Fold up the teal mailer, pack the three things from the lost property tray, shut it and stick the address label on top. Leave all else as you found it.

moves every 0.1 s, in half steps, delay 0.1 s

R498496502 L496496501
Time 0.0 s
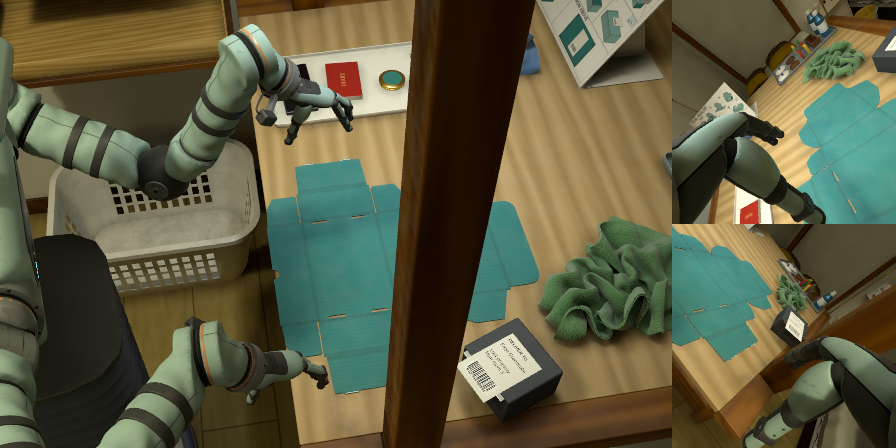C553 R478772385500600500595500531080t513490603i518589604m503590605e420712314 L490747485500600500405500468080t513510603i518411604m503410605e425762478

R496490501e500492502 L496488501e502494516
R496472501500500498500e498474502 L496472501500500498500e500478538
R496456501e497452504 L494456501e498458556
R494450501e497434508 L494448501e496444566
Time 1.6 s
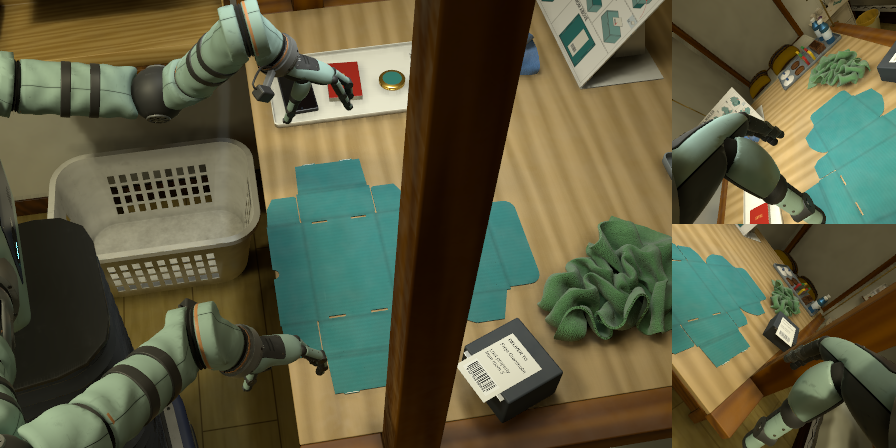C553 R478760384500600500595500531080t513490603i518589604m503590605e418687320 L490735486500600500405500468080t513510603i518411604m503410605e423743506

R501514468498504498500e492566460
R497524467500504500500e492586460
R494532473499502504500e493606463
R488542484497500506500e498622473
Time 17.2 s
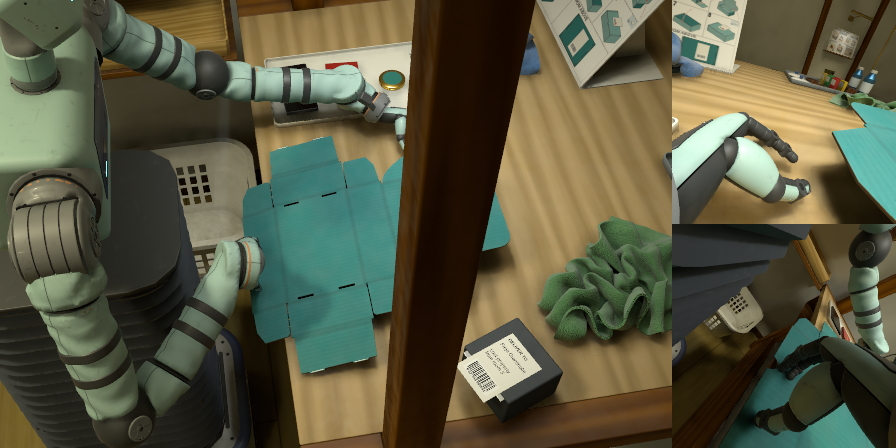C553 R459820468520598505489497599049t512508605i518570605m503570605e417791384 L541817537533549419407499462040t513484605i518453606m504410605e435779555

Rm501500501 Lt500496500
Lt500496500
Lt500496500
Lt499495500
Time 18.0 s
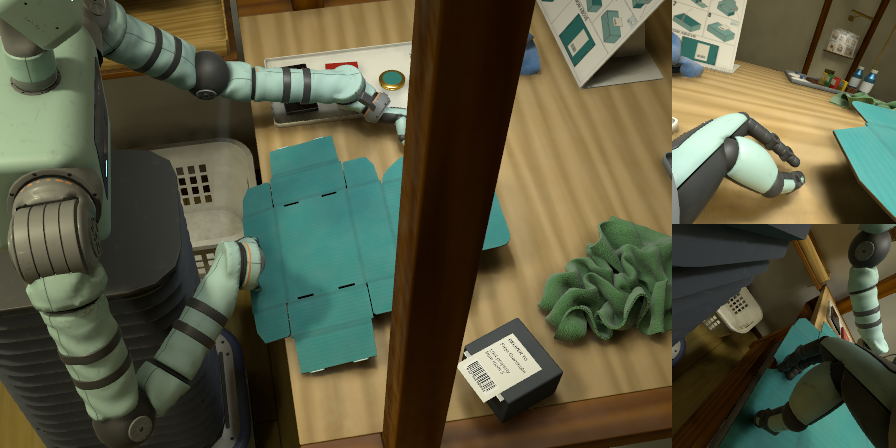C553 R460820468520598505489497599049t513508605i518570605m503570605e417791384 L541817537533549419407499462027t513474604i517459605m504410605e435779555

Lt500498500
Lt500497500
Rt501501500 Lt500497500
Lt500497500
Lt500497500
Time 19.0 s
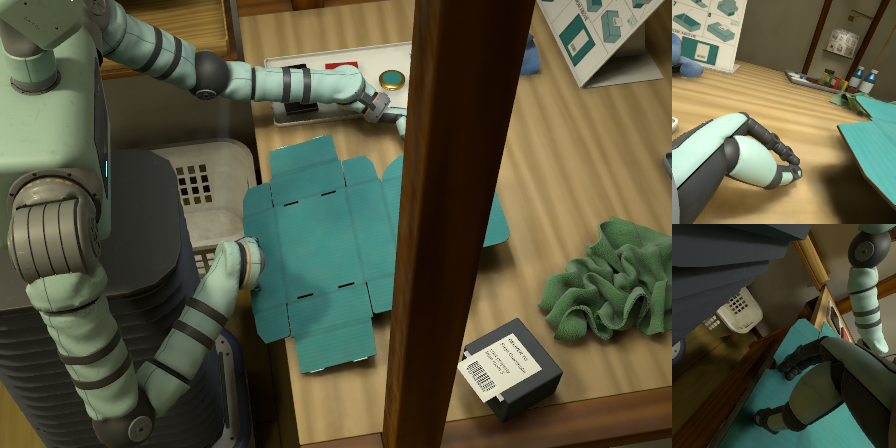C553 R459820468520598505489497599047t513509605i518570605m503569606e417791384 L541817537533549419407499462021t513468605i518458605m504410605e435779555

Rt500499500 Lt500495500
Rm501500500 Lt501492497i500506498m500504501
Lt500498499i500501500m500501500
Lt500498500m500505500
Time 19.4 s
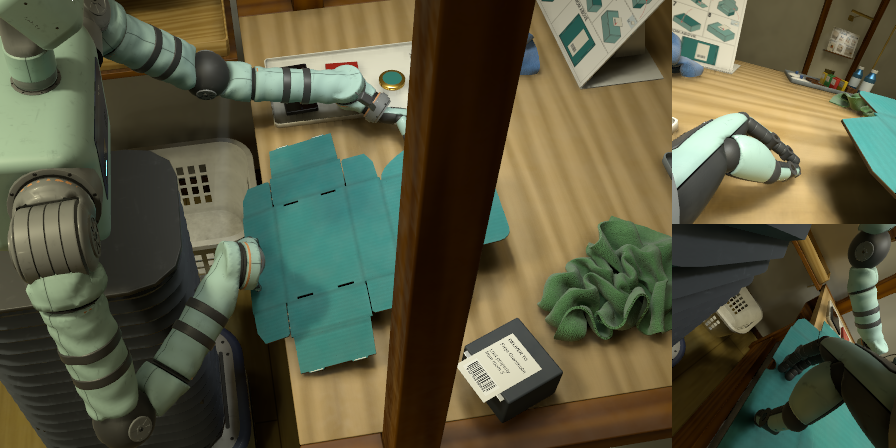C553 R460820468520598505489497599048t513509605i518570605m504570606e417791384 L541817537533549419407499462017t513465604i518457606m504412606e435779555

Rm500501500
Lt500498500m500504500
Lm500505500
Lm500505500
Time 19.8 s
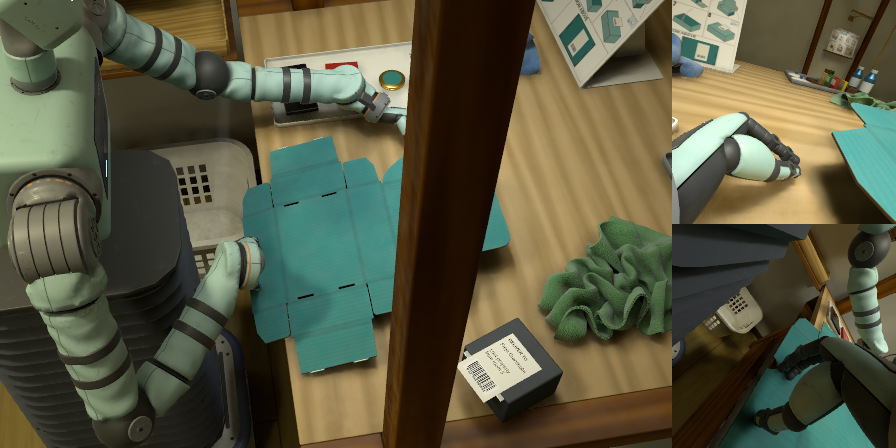C553 R460820468520598505489497599048t513509605i518570605m503570605e417791384 L541817537533549419407499462016t512465605i518457606m504417605e435779555

Lm500505500
Lm500505500
Lm500505500
Lm500505500
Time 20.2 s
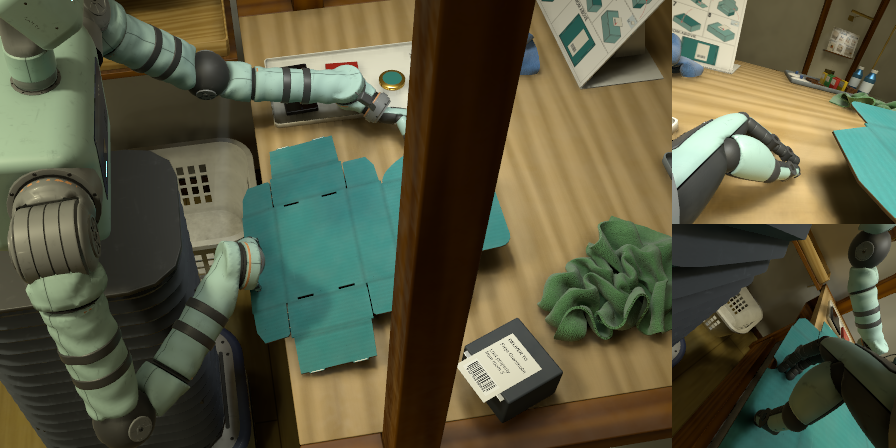C553 R460820468520598505489497599048t513509605i518570605m503570605e417791384 L541817537533549419407499462013t512465605i518457606m504422605e435779555

Lm500505500
Lm500505500
Rt499500500m501501501 Lm500505500
Lm500505500
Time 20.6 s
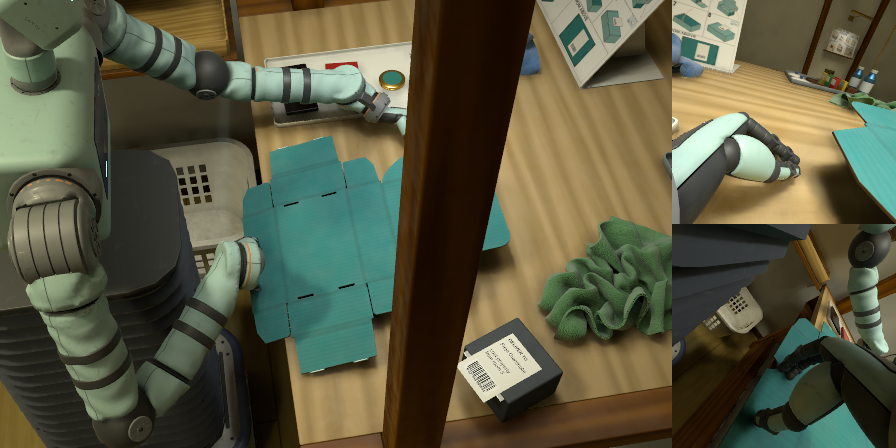C553 R460820468520598505489497599048t513509605i518570605m503570605e417791384 L541817537533549419407499462010t512465605i518457606m504429605e435779555

Lm500505500
L500496488m500505500
L503496466m500505500
Rt501500500 L505496452m500505499
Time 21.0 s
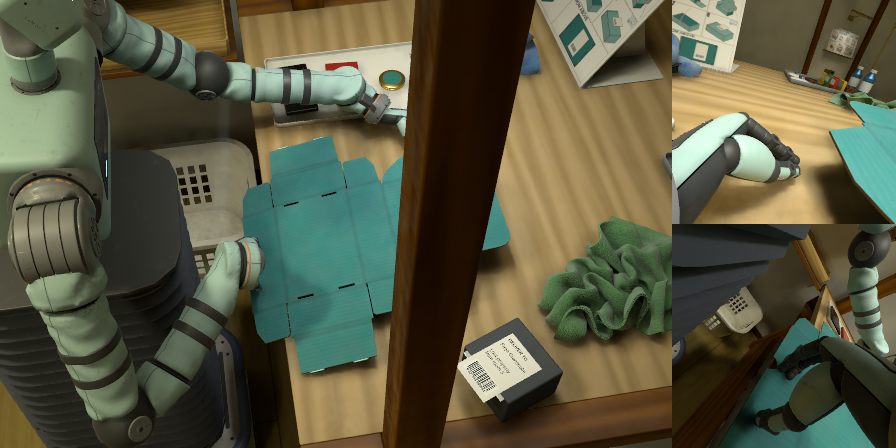C553 R460820468520598505489497599048t512509604i518570605m504570605e417791384 L542817534533549419407499462007t512465605i518457606m504435605e435779554

L504494450m500505500
L502494460500500498500m500505500
L501496480m500504500
R500492500 Lm500505500
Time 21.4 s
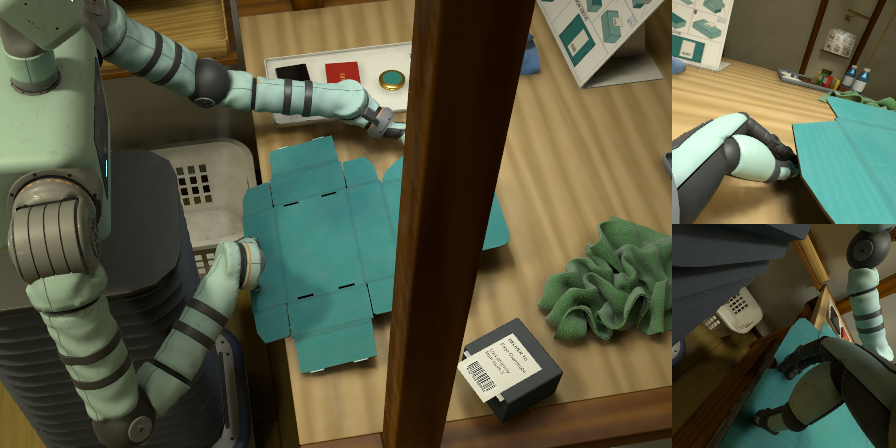C553 R460820468520598505489497599048t513509605i518570605m504570605e417791384 L543816526533549419407500462004t512465605i518457606m504440605e435780551

R500476500 Lm500505500
R512460504499500496500t499500500 Lm500505500
R531448511502500490500m499499500 Lm500505500
R540454518503502480500m499499499 Lm500505500
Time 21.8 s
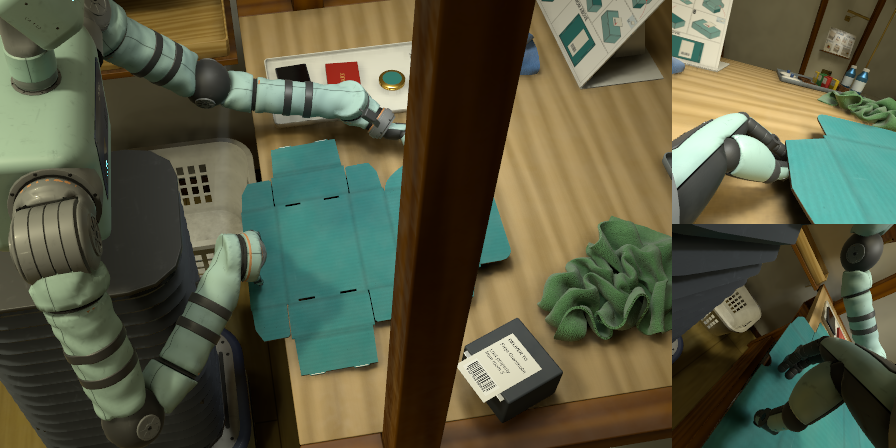C553 R462814469522597505489498599049t513509605i518570605m504571606e420791384 L543816526533549419407500462001t512465605i518457606m504446605e435780551

R537472522504504472500e502510527 Lm500505500
R531486525505504468500e484516528 Lm500505500
R527494524505502466500e476516525 Lm500505500
R525498524505502464500e475514520 Lm500505500
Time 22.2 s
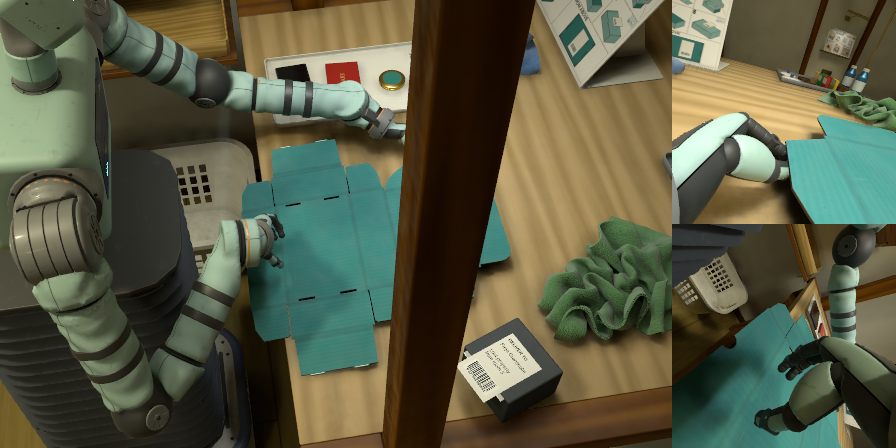C553 R471809474541591507490497599048t512509604i518570605m503570605e422792389 L543816526533549419407500462000t512465605i518457606m504452605e435780551

R523500524505504464500 Lm500505500
R523502524505504464500 Lt501492497i499505498m500501499
R525504524505502466500 Lt502486495i499510496m500503498
R523516524505502468500 Lt502483493i499511495
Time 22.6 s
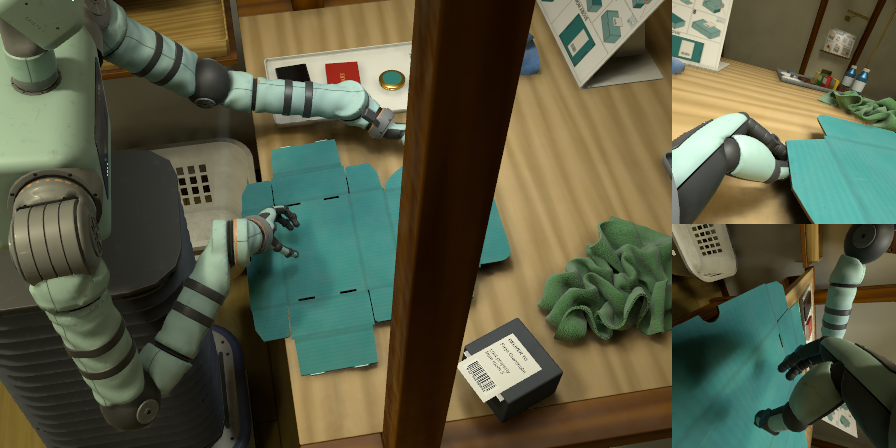C553 R478809480565575510491495599048t512509604i518570605m503570605e416795394 L543816526533549419407500462000t511463604i518457606m504456605e435780551

R517534519506502473500 Lt504479490i499515493m500505497
R510540514505502481500 Lt504478490i498515493m500506497
R503530505502502490500 Lt505476487i498517491m500507496
R498522500 Lt506473484i498520489m501509495
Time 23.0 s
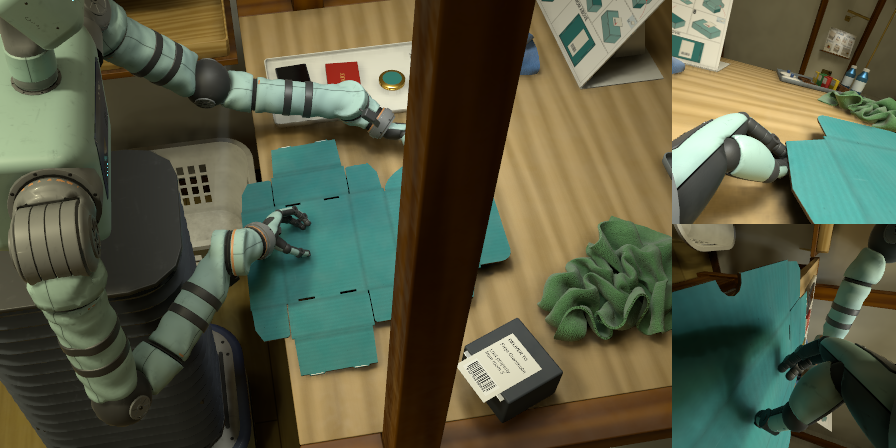C553 R482816483575565511492493599048t512509604i518570605m503570605e413796395 L543816526533549419407500462000t510460603i517459605m503456605e435780551

R496520499 Lt507471481i497521488m501510494
R496516499t501500500 Lt508470479i497521487m501512494
Lt507471480
Rt504500500i502500500 Lt506477486i498516491m500509495
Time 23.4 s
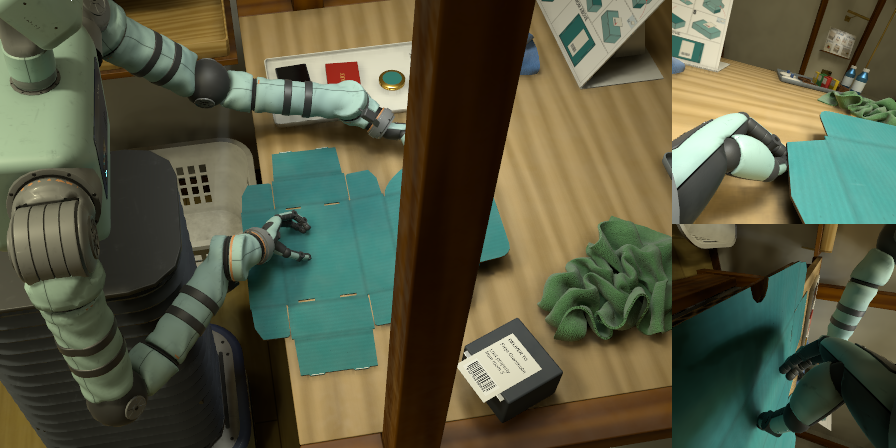C553 R481819483576564511492493599048t509509604i515570605m503570605e411796395 L543816526533549419407500462000t510456602i518463603m502456605e435780551

R500508498t505500500i503500500 Lt507475483i498517489m502510494
Rt506501500i504500500 Lt508472480i497519488m502511494
Rt507501501 L494494489499506494500t508469477i497522486m502512493
Ri505500501 L485488467494514485500i497521486m499514492
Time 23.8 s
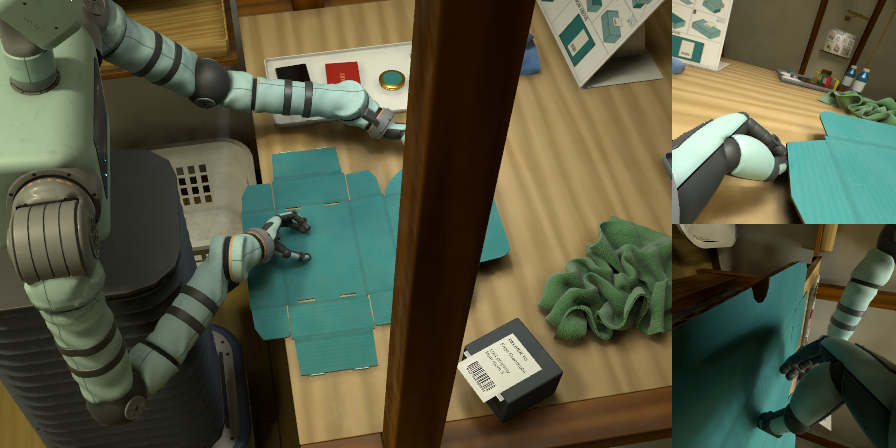C553 R481819483576564511492493599049t509509604i515570605m503570605e411796395 L543816526533548419407501463000t511455601i517464603m506454605e435780551

Rt508501501i504500501 L475486454491522480500t506474482i498517489m499512493
L467486450491526480500t504490495i499506497m501505498
Rt509501500 L465486454491530482500t504485492i499508495m501507497
Ri505501500 L463486464492532485500t505483490i499509495m499509496
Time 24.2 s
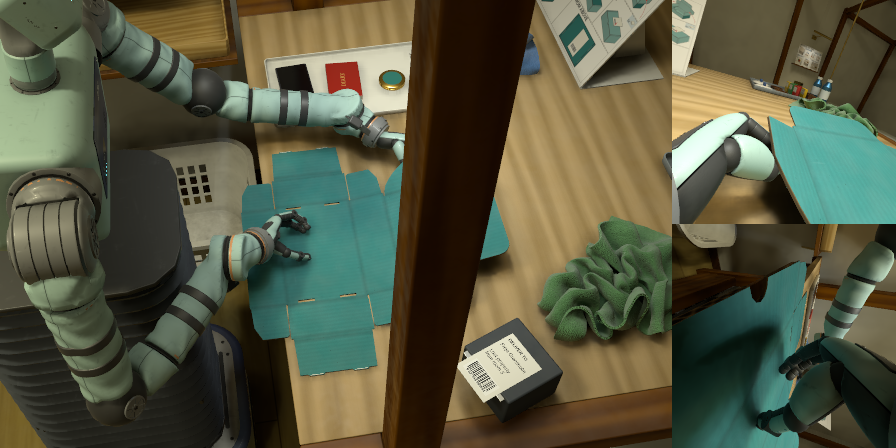C553 R481818483576564511492493599048t510508604i516569605m503570605e411796395 L537814516524539411403512478000t511455601i517465602m504454605e433782547

L465484474496532485500i499510494
Rt510501500 L469482481500532484500t505480488i499512493m501510495
Ri505501500 L472480486505530483500t506477485i498514491m501511494
Ri505501501 L474480488509528481500t507474482i498517490m501512494
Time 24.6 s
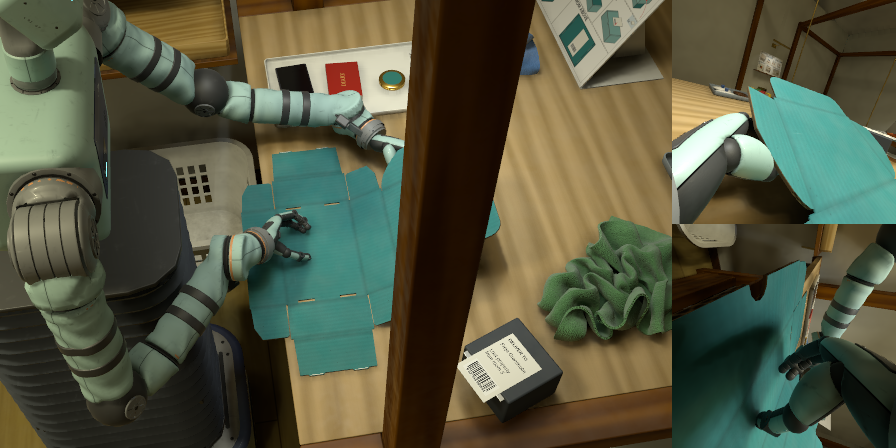C553 R481818483576564511492493599049t511508604i517569605m503570605e411796395 L528810511505536407403525504000t511455601i517465602m505454605e435781546

Rt510502501i505501501 L477480488513528480500t507471478i498519487m500514492
Rt510502501i505501501 L479482491515528480500t507470477
R498512498498498502500t511502500 L481484491519526483500
Ri505501500 L483486491521526485500
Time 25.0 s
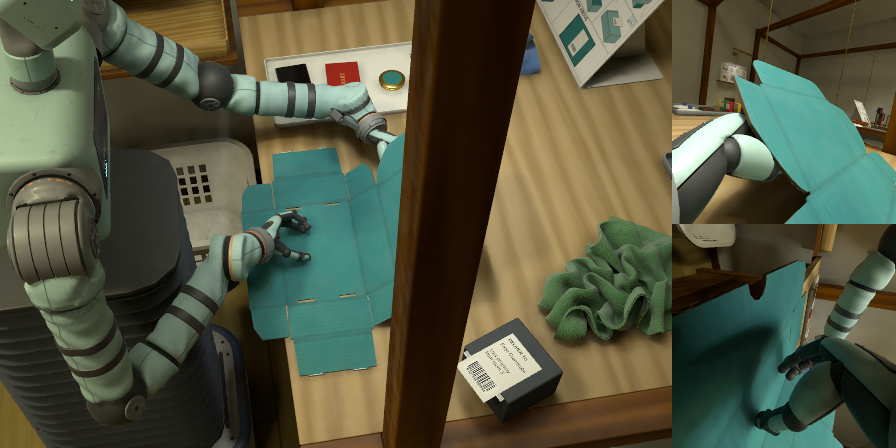C553 R481818483576564511492493599049t512508605i517569606m503570605e411796395 L524807510493546411411537526000t510453600i517467602m502455604e438778548

L485486490523526485500m502513493
Rt511503500 L489488490522524487500t508473480
Ri505501500 L491486493522524487500
L489486492522526487500
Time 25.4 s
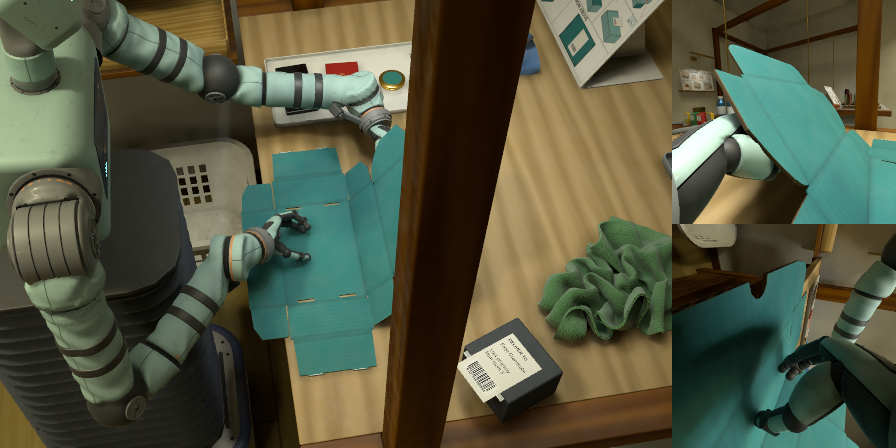C553 R481818483576564511492493599049t512508604i518570605m503570605e411796395 L521806508484559421421540546000t512451599i517466602m504455604e440775549

Ri505501500 L489486490523526485500
L487486490523526485500
L485484490521526483500
L485484490519526483500
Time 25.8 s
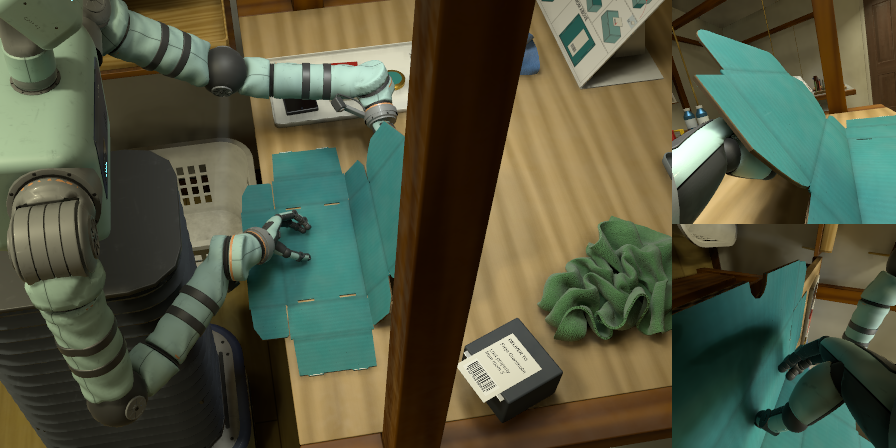C553 R481818483576564511492493599049t512509604i518570605m503570605e411796395 L518804507477572435437539567000t512450599i517466602m504455604e444771550

Rt511503500 L482482487517526482500
L478482486517526482500
L470486487515524480500
Rt512503500 L460488486515524480500
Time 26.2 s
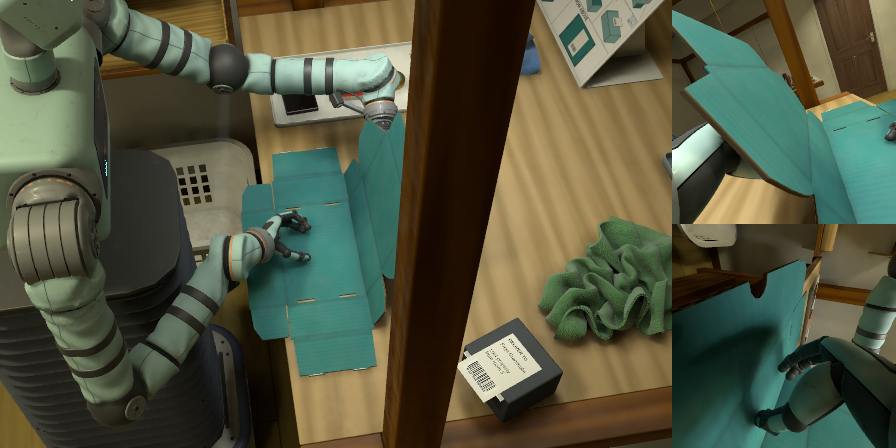C553 R481818483576564511492493599049t512509604i518570605m503570605e411796395 L514801505477583450457537582000t512450599i517466602m504455604e445770550

L446502482515522480500
L438524480513514482500
L440534483515506482500t506475481
L452532484521502479500i498517488
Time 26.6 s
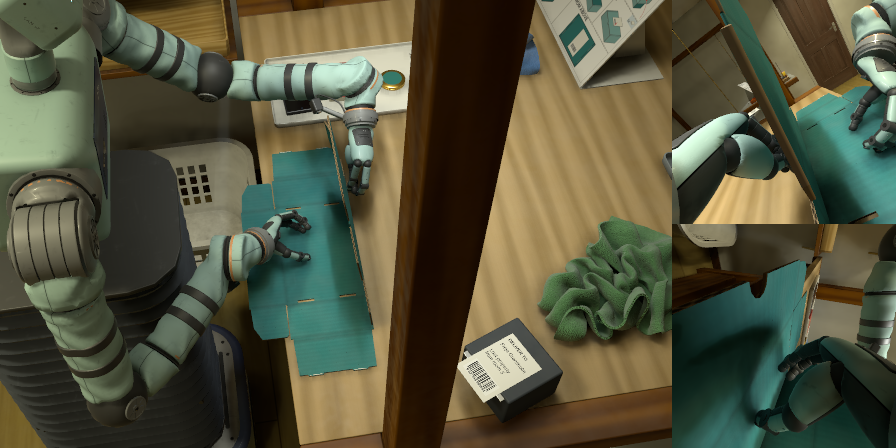C553 R481818483576564511492493599048t512509604i518570605m503570605e411796395 L503803502485591462473533591000t512450599i517467601m504455604e437777553

L464536486524500475500i498516489
Ri505500501 L470526487522500475500
L475516492515500480500
Rt512503500i504500501 L483510495508500489500t506478483i498516489m500513493
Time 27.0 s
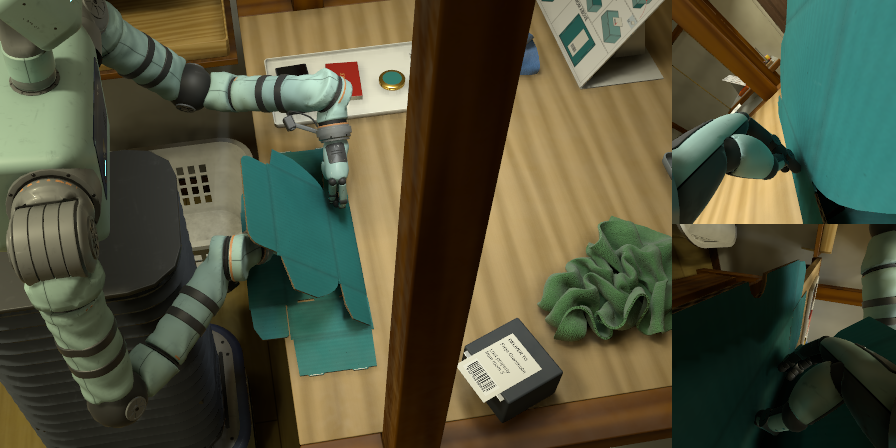C553 R481818483576564511491493599048t513509604i518570606m503570605e412796395 L495809499503598479479521595000t512450599i517467601m504455604e425786554

L486508498t504484490i499511492m500510495
Lt502490496i500506495m499507497
Lt501497501i501501498m499505499
Ri503500500 Lt501505503i502496500m500502500
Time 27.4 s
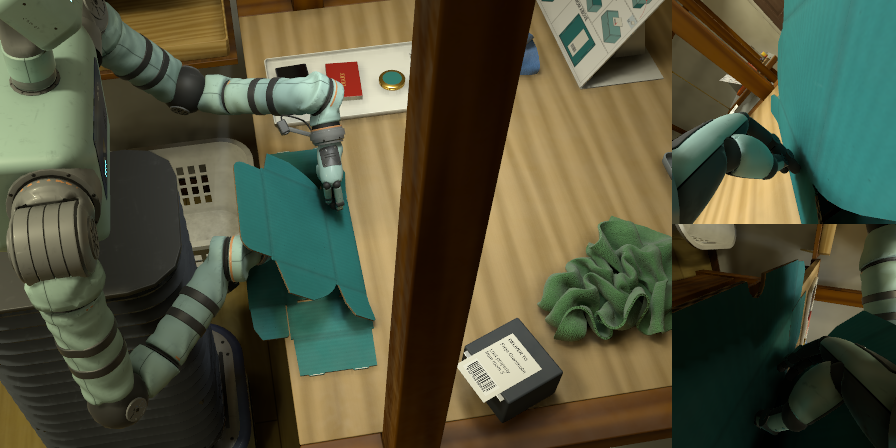C553 R481818483576564512491492599048t513509605i519570606m503570605e412796394 L495810499505598481479520596000t510451600i517467600m502455605e424787554

Lt501510504i503493501m501500500
Lt499512503i502492502m501499500
Ri502500500 Lt499509503m501500500
Lt499507503i503494504
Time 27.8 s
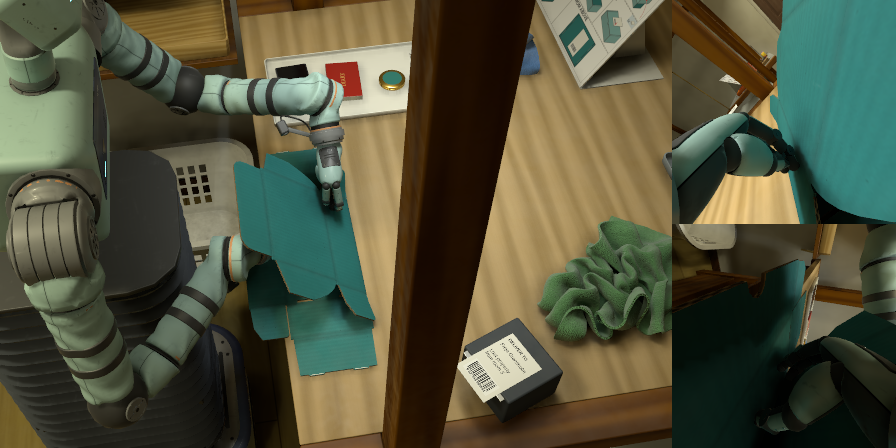C553 R481818483576564512491493599048t513509605i519570605m503570605e412796395 L494810499505598481480520596000t512453601i518465598m502454606e424787554

Lt498507503m500501500
Li504495503
Li504495503
Ri502500500 Lt497508502
hold
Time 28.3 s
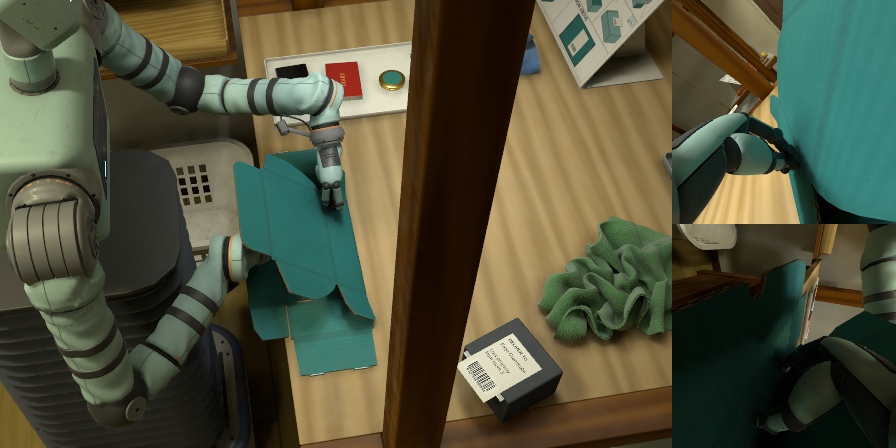C553 R481818483576564512491493599048t513509605i518570605m503570605e412796395 L494810499505598481480520596000t512453602i518465598m502455606e424787554

Lt497507502
Ri501499501 Li504495503
Lt496506502
Li505495504
hold
Lt496507502
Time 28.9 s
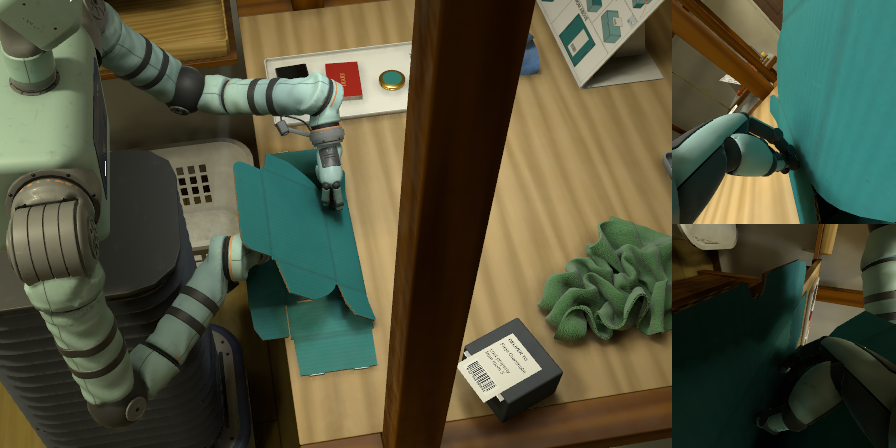C553 R481818483576564511491493599048t512509605i518570606m503570605e412796395 L494810499505598481480520596000t511453602i518465598m502455606e424787554

Ri502499500
Li506495503
Lt495507502
Rt512502499 Lt495505501i506496503
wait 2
Ri502499500
Rt512503500
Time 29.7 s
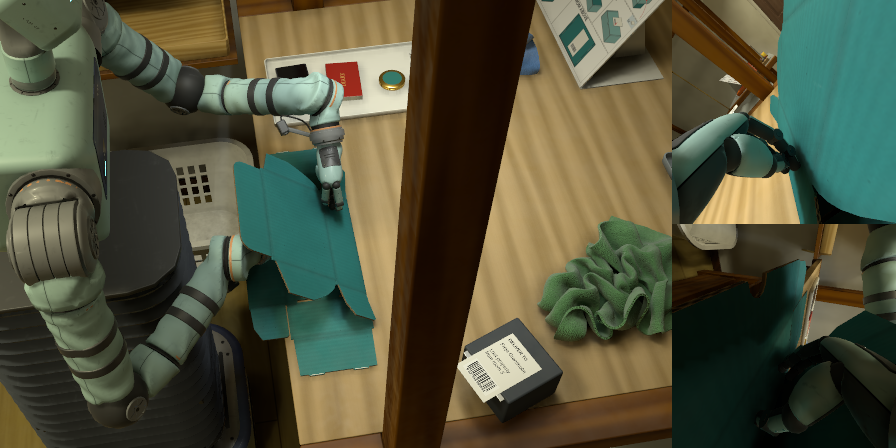C553 R481818483576564512491493599049t512509604i518570605m503570605e412796395 L494810499505598481480520596000t511453601i518466598m502455606e424787554

hold
hold
Ri502498500 Li507496503
Rt512503501
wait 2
Rt511503500
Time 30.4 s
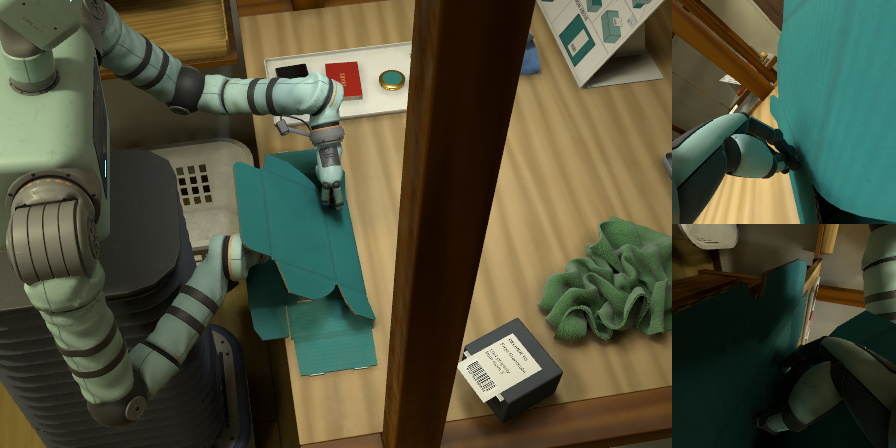C553 R481818483576564511491494599048t512509605i518570605m503570605e412796395 L494810499505598481480520596000t511453601i518466598m502455606e424787554

hold
Li507496503
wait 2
Ri502497500
hold
Rt510502500 L498504502498500502500
L508498503491500509500
Ri502497501 L521490507483498516500i507496503
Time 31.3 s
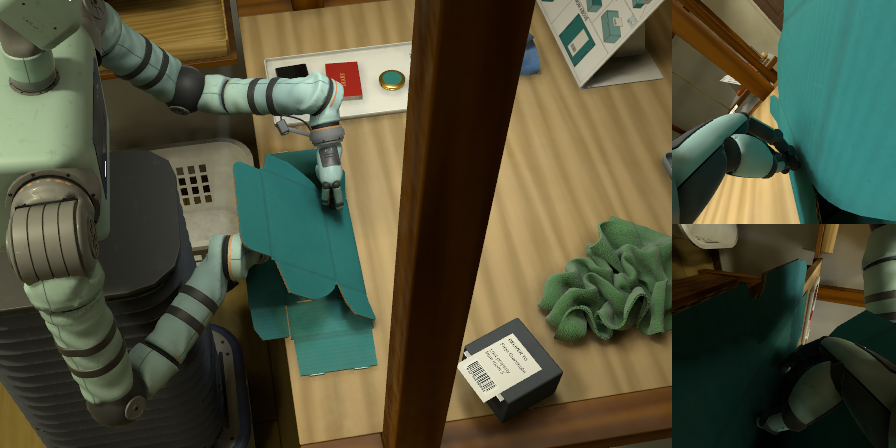C553 R481818483576564511491494599048t512509605i518570605m503570605e411796395 L494810499505598480480521596000t511453601i518466599m502455606e424787554

L529486510477498521500i506497503
R502512498t510503500 L528486512475498520500
L528490514475498520500
L530494515475498520500
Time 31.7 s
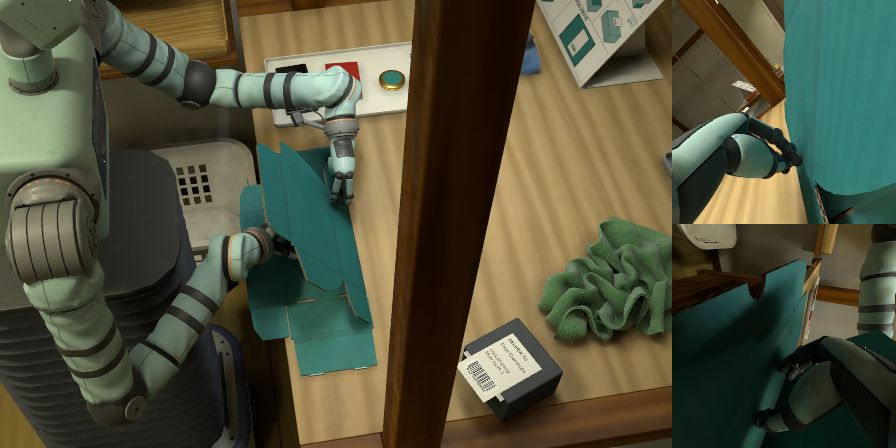C553 R481818483576564511491493599048t512509605i518570606m503570605e412796395 L500807501490592463475534591000t511454602i522461602m502455606e432782553

L537500522477494519500
L544508527483490518500
L548514532492490513500i502502499
Ri502498500 L545522533503490505500
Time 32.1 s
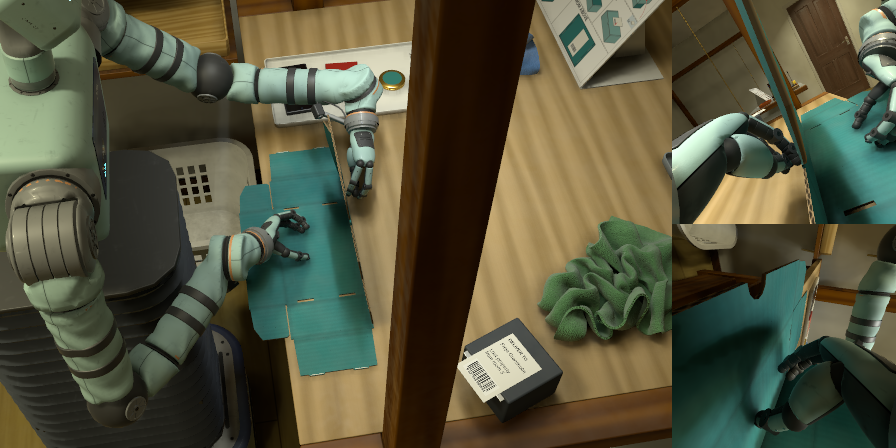C553 R481818483576564511491493599048t512509605i518570606m503570605e412796395 L507807505480584449466543584000t511454602i522461603m502455606e439776552

L531518523
L513506510504496499500
L504500503
Ri502498499 Li502501499
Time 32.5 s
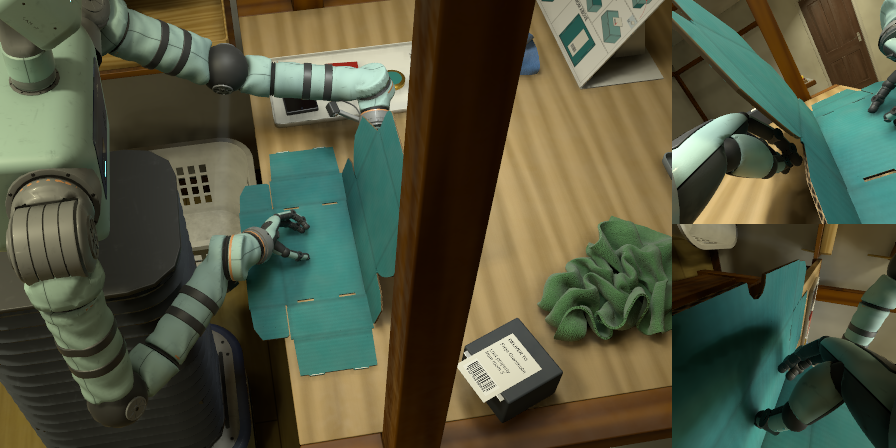C553 R481818483576564511491493599048t512509605i518570606m503570605e412796395 L513811509480584449461541582000t511454602i521461602m502455606e445770550

Rt509504499
L497506522503498494500i501501499
Rt509504500 L490514551508496487500
L478520565511496483500
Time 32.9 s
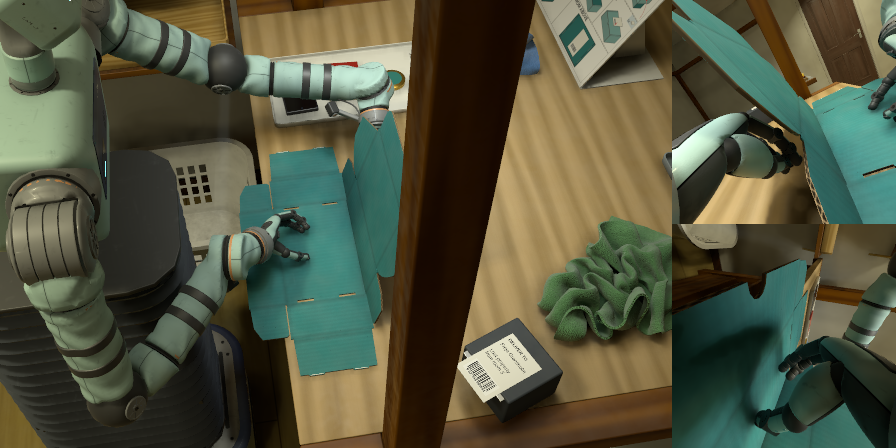C553 R481818483576564511491494599049t512509604i518570605m503570605e412796395 L513812511482585450461541583000t511454602i521461602m502455606e444771551

Ri502497501 L464520565509496481500
L453514539503496482500
Ri502497501 L446504506496498485500
L442498485491498482500i500501499
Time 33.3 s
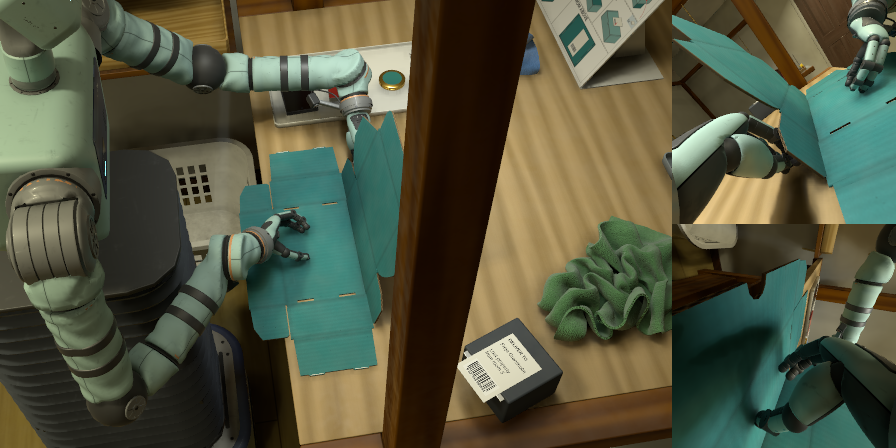C553 R481818483576564511491493599049t512508604i518570605m503570605e412796395 L507816524496589455464541584000t511454602i521461602m502455606e431780560

L443492479487498478500
L450490472490500472500e429544477
L459492465497502469500
Rt509505500 L472492457503502468500
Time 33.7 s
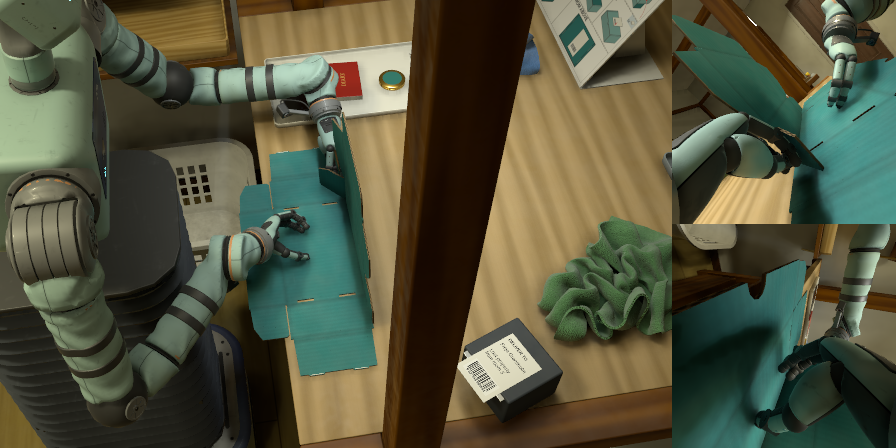C553 R481818483576564511491493599049t512508604i517569605m503570605e412796395 L495815520512585449471552580000t511454602i521462601m502455606e414790558

Ri503498500 L481494451509500469500
L494496446514498472500e472516469
L505498442520498477500i500501500e488506488
L519502444517498482500e508498499
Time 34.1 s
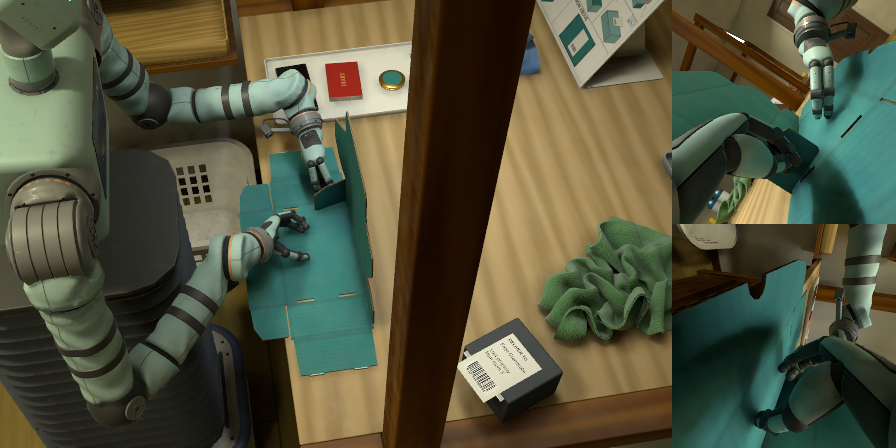C553 R481818483576564511491493599049t512508604i518570605m503570605e412796395 L492814508534584457484550585000t511454602i521462601m502456606e404795551

L532504452512500488500e527494498
L527504470507500493500e525494498
Rt509505500 L514502488
Ri503497501 Li499501499
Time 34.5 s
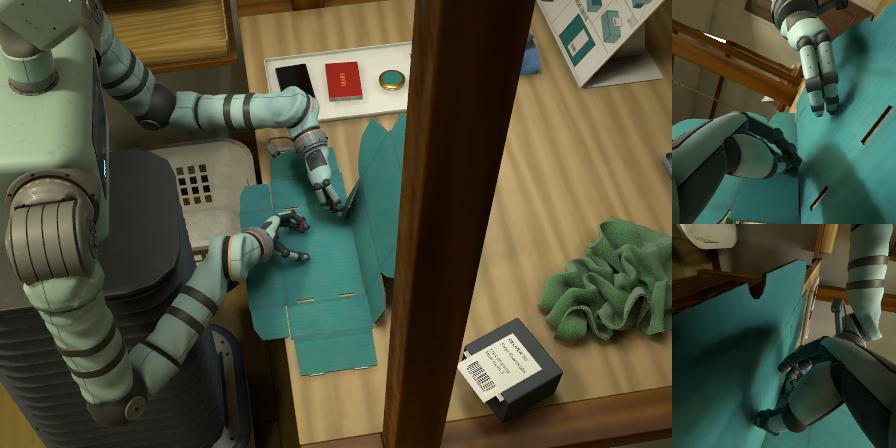C553 R481818483576564511491493599049t512509604i518570605m503570605e412796395 L497815500540584464487544589000t511454602i521462601m502456606e409794551

L500498500
hold
hold
hold
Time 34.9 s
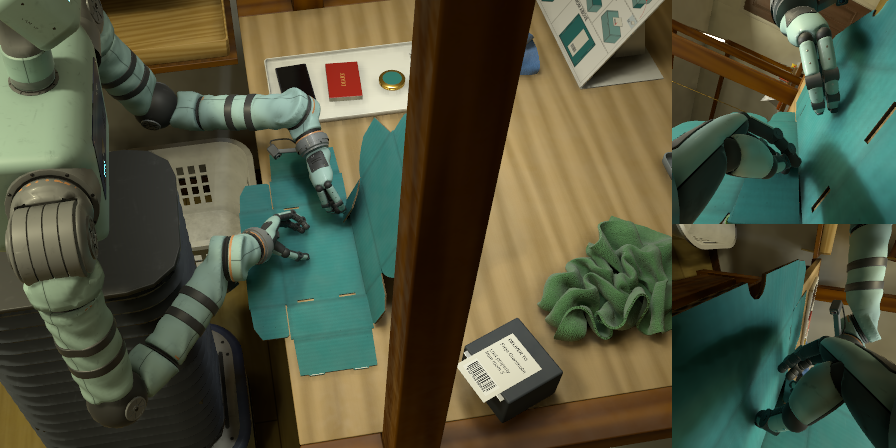C553 R481818483576564512491493599048t512509604i518570606m503570605e412796395 L497815500541584464487544589000t511454602i520462601m502455606e409794551

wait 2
Rt508505501i503498500 L500498502
L487496516497500504500
L468492536493500507500
L468494552486502512500
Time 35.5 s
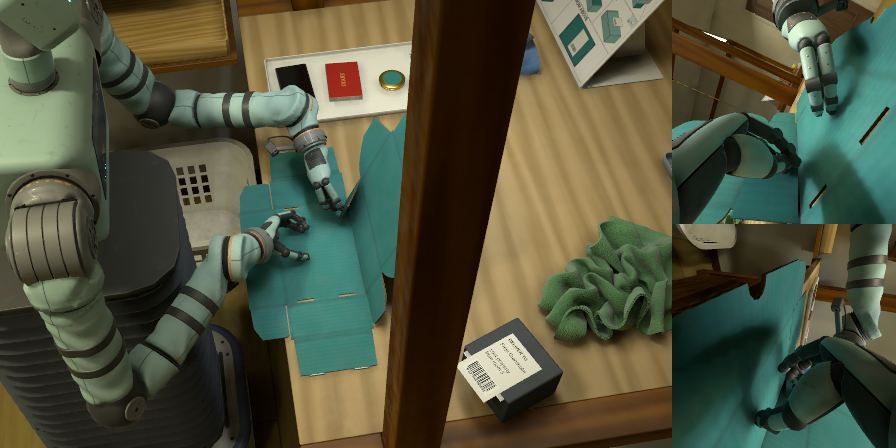C553 R481818483576564511491493599048t512509605i518570606m503570605e412796395 L495814502539584463486545588000t511454602i520462601m502455606e407794552

L483496558479504519500
Rt507502500 L501500561480504525500
Rt503506500i501496500m500498500 L515502563486502528500
Rt502513498i500491499m500495499 L521498550491496529500
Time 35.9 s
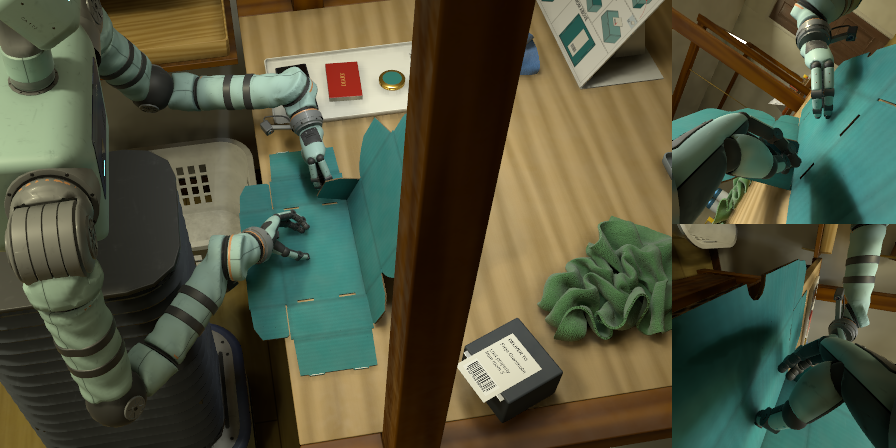C553 R481818483576564511492493599048t512509605i518570606m503570605e411796395 L492814516523584450479554581000t511454602i520462601m502455606e408790563

Rt502519497i500488498m500493499 L522492528495490532500
Rt503516497m500496499 L522490516497488532500t494504501
Rt502504499i501493499m500500501 L521490511497488530500t494505501
Rt502495501i502497500m500503501 L523490512495486530500t494504501
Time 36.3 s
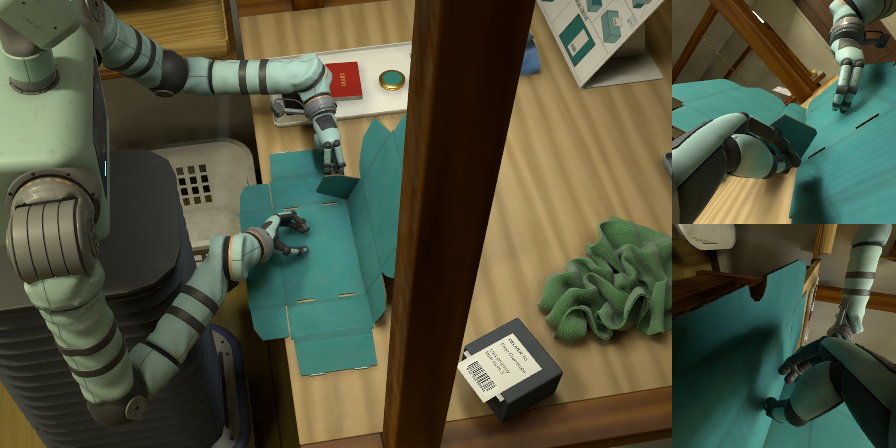C553 R481818484576564512491492599028t512524603i516567605m503564604e412796395 L496813521509585449462551577000t511454602i520462601m502455606e413787566

Rt501491502i502499501 L527494510491484529500t495504501
Rt501490502i502500501m500503500 L531502511490482527500
Rt502490501i502500501 L535506509488480523500i499501500
Ri502501500m500502500 L541504494487482520500
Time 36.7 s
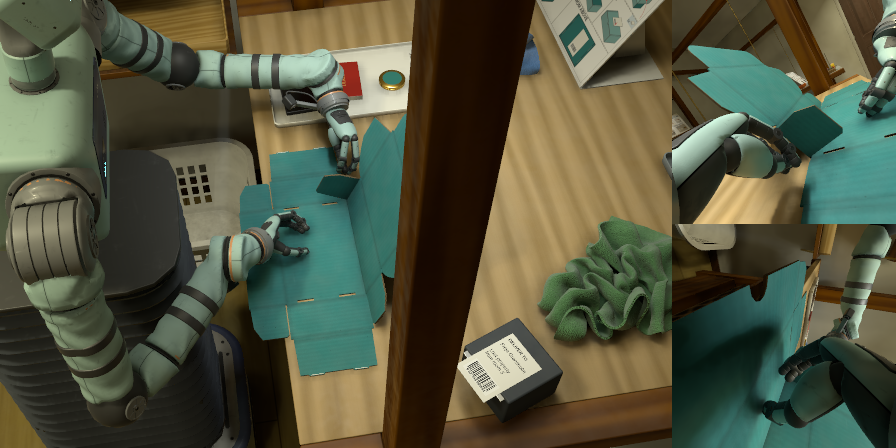C553 R481818483576564512491492599037t510518604i516567605m503568605e412796395 L502813524497581442441545567000t511454602i520462601m502455606e420783567

Rt502493500 L546502475487484520500
L541492446490492515500
Rt503495501 L530480424495502507500
Ri502501501 L508476432502510498500
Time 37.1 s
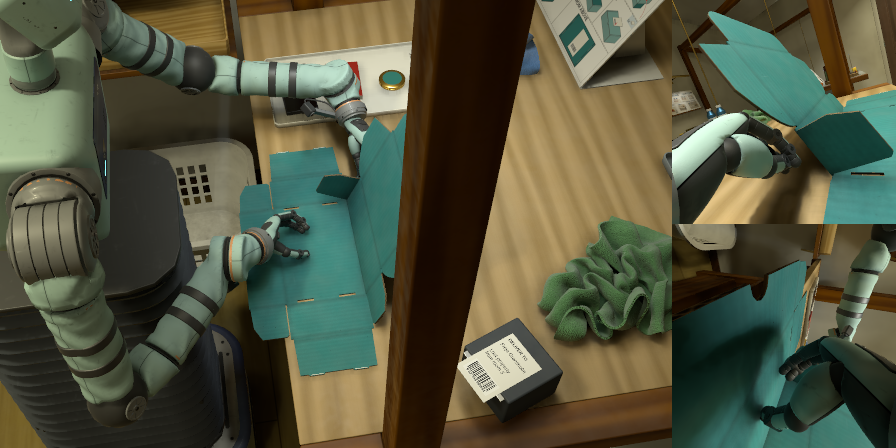C553 R481819483576564512491493599041t510514604i516568605m503569605e412796395 L510812515492576435432543559000t511454602i520462601m502455606e427781562

L486478457509518491500
Rm500501500 L477482478514522490500
L477486488516522488500t497493496i498508496m500503498
L479488491516522488500t500480489i497514494m501509495
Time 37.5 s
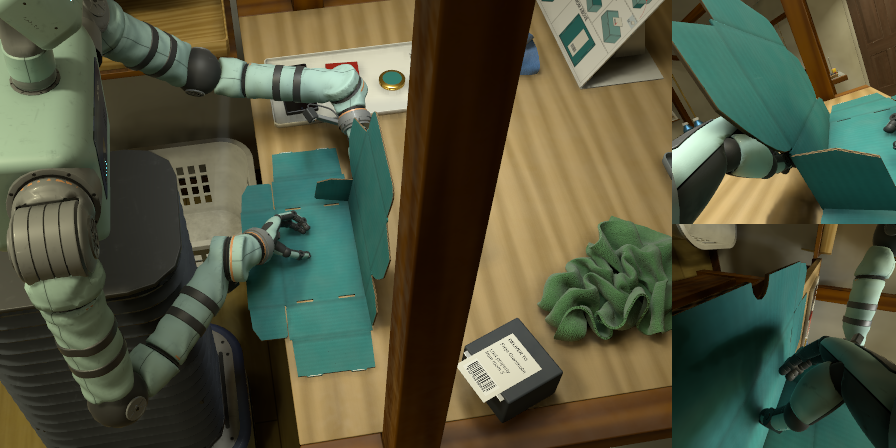C553 R481819483576564511491493599044t510512604i515567605m503569605e412796395 L507808507488582444445542573000t511454602i518462601m502455606e430780560

Rt503498500 L481490493516522488500t504472479i498521488m502513492
L486494496511516492500t506471478i500521488
Lt507472478m503513492
L502500500495494503500m501514492
